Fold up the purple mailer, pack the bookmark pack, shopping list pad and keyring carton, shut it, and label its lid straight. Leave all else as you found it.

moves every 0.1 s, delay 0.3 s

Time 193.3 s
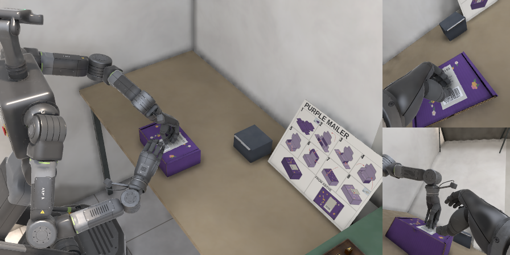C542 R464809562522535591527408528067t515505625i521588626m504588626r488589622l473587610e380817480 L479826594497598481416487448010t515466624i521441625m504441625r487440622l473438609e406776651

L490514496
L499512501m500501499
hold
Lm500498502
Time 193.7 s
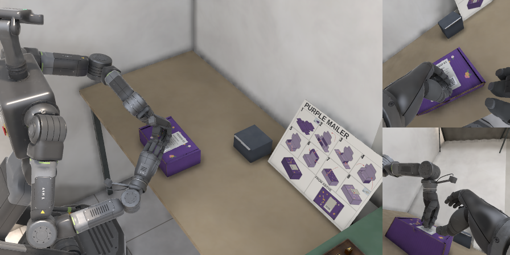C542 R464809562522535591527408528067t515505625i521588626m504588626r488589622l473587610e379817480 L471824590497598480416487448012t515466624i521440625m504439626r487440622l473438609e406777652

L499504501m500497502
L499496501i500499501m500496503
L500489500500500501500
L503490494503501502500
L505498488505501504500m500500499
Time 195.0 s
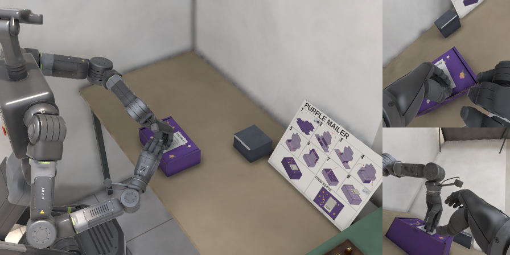C542 R464809562522535591527408529067t515505625i521588626m504588626r488589622l473587610e379817480 L473826586494599486415487448009t515466624i521443625m504443624r487440622l473438609e408776645

Li500496502m500496503
Lm500495503
Li500495502
Lm500495503
Lm500495503
Lm500494503
Li501494501
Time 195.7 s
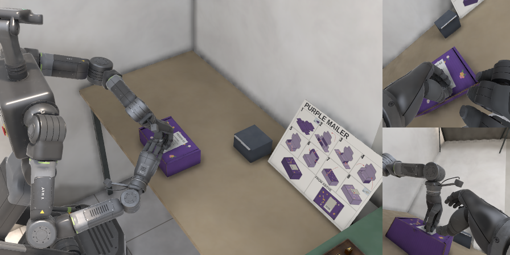C542 R464809562522535591527408528067t515505625i521588626m504588626r488589622l473587610e379817480 L473826586494599487415488449010t515466624i521442625m504442624r487440622l473438609e408776645

hold
Lm500493503
Li500494502
Lm499493504
L499499501
L499485502e503490502
L497471512500500500500t500506500i500489501m500487502r500494500l500494500e503479513
R499499501 L493460529502500499500t500512500i500490499m500488499r500490500l500490500e500467529
L488463546504500498500t500516500i500489498m501488497r500488500l500487500e493469541
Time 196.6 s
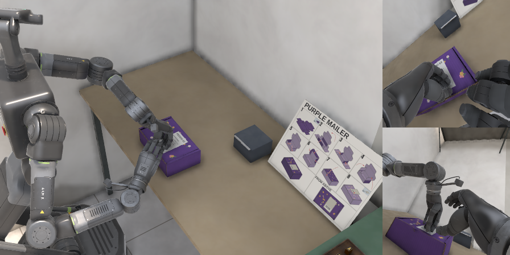C542 R464809562522535591527408528067t515505625i521588626m504588626r488589622l473587610e379817480 L472826586493599487415487449014t515466624i521437626m504439627r487440622l473438609e408776644

R499499501 L486471557506501497500t500517500i500488499m500488498r500485500l500486500e485477547
L486479562507501496500t500518500i500485500m500487499r500486500l500484500e480485547
L487481564508501496500t500512500r500486500l500490500e476486546
L490486550506500497500e480489535
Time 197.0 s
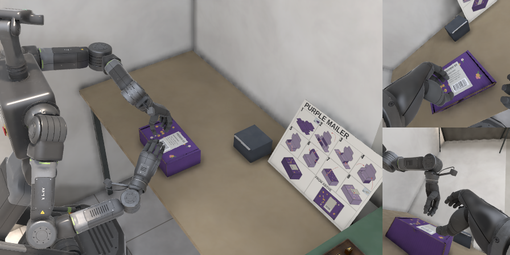C542 R464809562522535591527408528067t515505625i521588626m504588626r488589622l473587610e379817480 L469812599495599491415491448041t515480624i521425625m504423626r487428622l473425609e407765655

L495492527l500498500
L498498507501500500500
Ll500497499
hold
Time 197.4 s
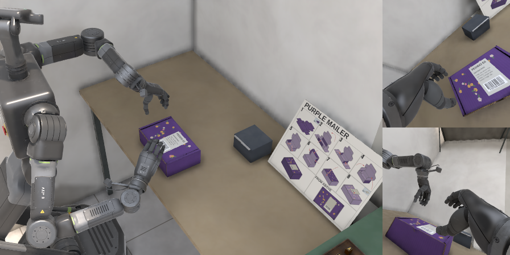C542 R464809562522535591527408529067t515505625i521588626m504588626r488589622l473587610e379817480 L465805620500600499414500448067t515494624i521412626m504412625r487413622l473413609e398759673

hold
hold
hold
L500500502
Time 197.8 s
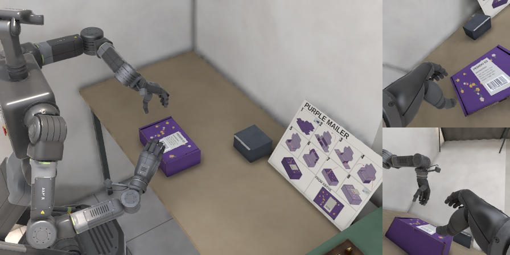C542 R464809562522535591528408528067t515505625i521588626m504588626r488589622l473587610e379817480 L465805622500600500414500448068t515494624i521412626m504412625r487412622l473410609e398759674

hold
hold
L499500501
hold
hold
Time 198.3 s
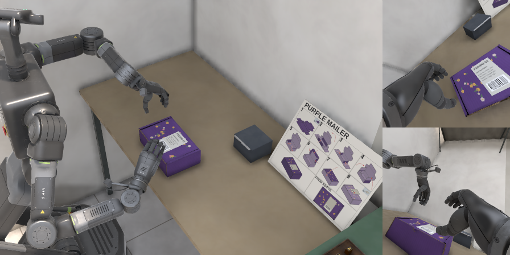C542 R464809562522535591527408529067t515505625i521588626m504588626r488589622l473587610e379817480 L465805622500600500414500448068t515494624i521412626m504412625r487412622l473409608e398759675

hold
hold
hold
hold
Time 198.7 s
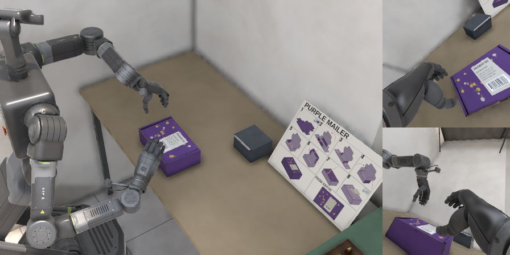C542 R464809562522535591527408529067t515505625i521588626m504588626r488589622l473587610e379817480 L465805622500600500414500448068t515494624i521412626m504412625r487412622l473409608e397759675

hold
hold
hold
hold
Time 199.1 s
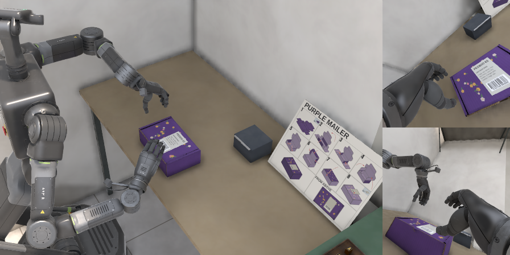C542 R464809562522535591527408528067t515505625i521588626m504588626r488589622l473587610e379817480 L465805622500600500414500448068t515494624i521412626m504412625r487412622l473409608e397759675

done
